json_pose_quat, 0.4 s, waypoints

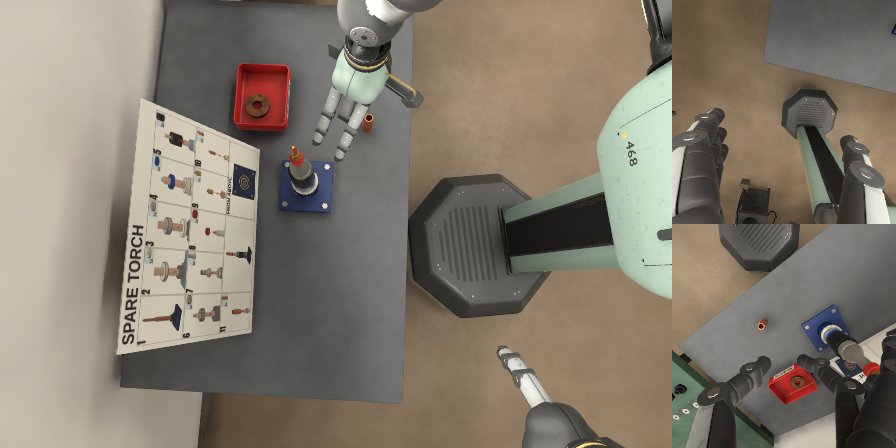R 491 -214 258, 0 -1 -100, 61 79 -1, 29, tips 0 -24 145, 23 102 129, 0 23 146, -23 98 133. L 339 276 345, 0 0 -100, 0 -100 0, 126, tips 0 76 145, 23 -74 147, 0 -74 147, -23 -74 147. Base. Camera 556 78 880, -1 -14 -99, -100 9 0
{"right": {"position": [0.491, -0.214, 0.258], "rotation": [0.001, -0.323, -0.946, 0.004], "gripper": 0.029, "thumb": [0.000, -0.024, 0.145], "index": [0.023, 0.102, 0.129], "middle": [0.000, 0.023, 0.146], "ring": [-0.023, 0.098, 0.133]}, "left": {"position": [0.339, 0.276, 0.345], "rotation": [0.000, 1.000, 0.000, -0.001], "gripper": 0.126, "thumb": [0.000, 0.076, 0.145], "index": [0.023, -0.074, 0.147], "middle": [0.000, -0.074, 0.147], "ring": [-0.023, -0.074, 0.147]}, "base": [0.000, 0.000, 0.000]}

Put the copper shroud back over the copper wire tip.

{"right": {"position": [0.459, -0.258, 0.122], "rotation": [0.002, -0.110, -0.994, 0.005], "gripper": 0.032, "thumb": [0.000, -0.026, 0.145], "index": [0.023, 0.102, 0.130], "middle": [0.000, 0.024, 0.146], "ring": [-0.023, 0.103, 0.128]}}
